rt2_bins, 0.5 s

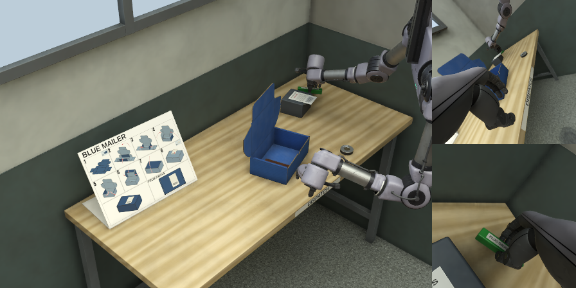R 422 -678 55, 0 -2 -100, -1 -100 2, 18, tips 15 29 124, 22 62 126, 5 62 125, -12 62 122, -30 57 110. L 394 174 131, 7 -24 -97, -5 97 -25, 44, tips 15 -17 124, 23 -76 126, 5 -76 125, -13 -77 121, -34 -77 110. Base. Camera 448 1797 1451, 14 -80 -58, -99 -17 -1

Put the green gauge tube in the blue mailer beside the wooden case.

0 129 129 138 128 128 152 247 128 128 128 128 128 128 128 128 128 128 128 128 128 128 128 128 128 128 128 128 128 140 128 128 128 128 128 128 128 128 128 128 128 128 128 128 128 128 128 128
